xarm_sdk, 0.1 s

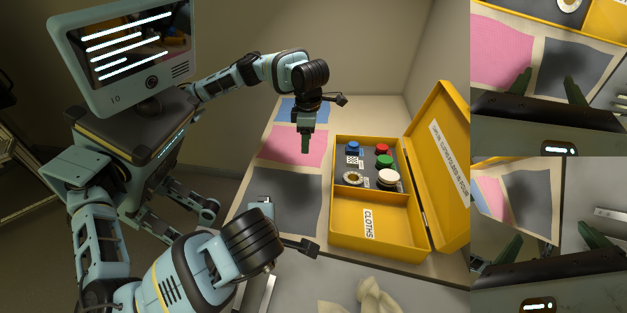R 574 -215 933, -9 58 -81, 19 -79 -58, 110. L 620 94 957, 0 0 -100, 2 -100 0, 64. Base. Camera 675 -483 1397, -37 68 -63, 92 35 -16
right.set_servo_cartesian([573.7, -214.7, 933.1, -144.5, -2.2, 11.7])
right.set_gripper_position(850)
left.set_servo_cartesian([619.5, 93.8, 957.3, -180.0, 0.1, 1.1])
left.set_gripper_position(495)
base.move(0.0, 0.0, 0.0)

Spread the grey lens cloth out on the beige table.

right.set_servo_cartesian([587.0, -178.2, 932.0, -150.9, 1.6, 11.0])
left.set_servo_cartesian([619.4, 93.9, 957.4, -180.0, 0.0, 1.1])
base.move(0.1, 0.0, 0.0)
